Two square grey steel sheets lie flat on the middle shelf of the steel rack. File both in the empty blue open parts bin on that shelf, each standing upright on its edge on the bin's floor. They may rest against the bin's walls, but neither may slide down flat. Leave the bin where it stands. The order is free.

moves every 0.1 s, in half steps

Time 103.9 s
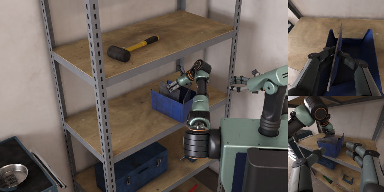C531 R610742666408514538538500592052t500465645i512534647m488534646e660761569 L532755684435568534561520577000t500509645i512496646m488495646e558745590

L501494494
hold
hold
hold
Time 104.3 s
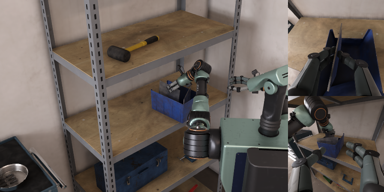C531 R610742666408514538538500592052t500465645i512534647m488534646e660761569 L532755683435568534561520577000t500509645i512496646m488495646e558746590

hold
hold
L503492495
hold
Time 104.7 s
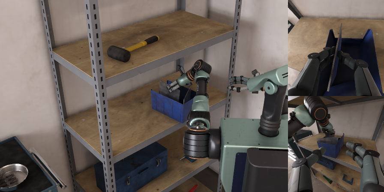C531 R610742666408514538538500592052t500465645i512534647m488534646e660761569 L532755683435568534561520577000t500509645i512496646m488495646e558746590

hold
hold
L498498492500498500500
L496500491498496499500
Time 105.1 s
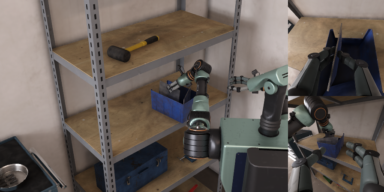C531 R610742666408514538538500592052t500465645i512534647m488534646e660761569 L532756683435568533560520577000t500509645i512496646m488495646e558746590

L495502490497494498500
L496500491
L497502489497496501500
L497502489497496501500
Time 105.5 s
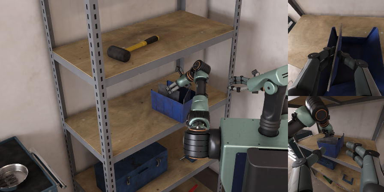C531 R610742666408514538538500592052t500465645i512534647m488534646e660761569 L531757682435570529558521579000t500509645i512496646m488495646e558745590

L498502492498496499500
L499502495
L499502495
L500500496
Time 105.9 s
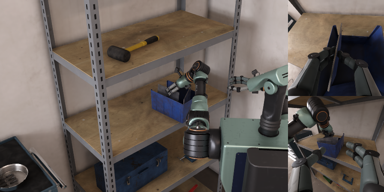C531 R610742666408514538538500592052t500465645i512534647m488534646e660761569 L531759681435570528557521579000t500509645i512496646m488495646e557745590

L501498494
hold
hold
Li500524484m500519489
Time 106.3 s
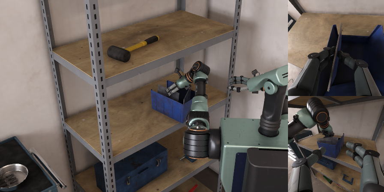C531 R610742666408514538538500592052t500465645i512534647m488534646e660761569 L531759681435570528557521579000t500509645i512496646m488495646e557746590

L502496497t500483492i500519489m500514492
Lt500494498i500507497m500505498
Lt500501500i500499500m500499500
L500494496t500502500i500498500m500498500
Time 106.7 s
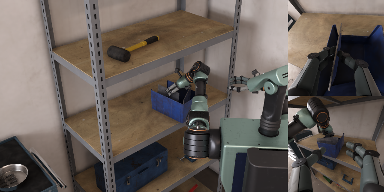C531 R610742666408514538538500592052t500465645i512534647m488534646e660761569 L531759681435570528557521579000t500511645i512495647m488494646e557745590

Lt500503500i500497500m500497500
Lt500503500i500496500m500496500
Lt500505499i500492500m500493500
Lt500505500
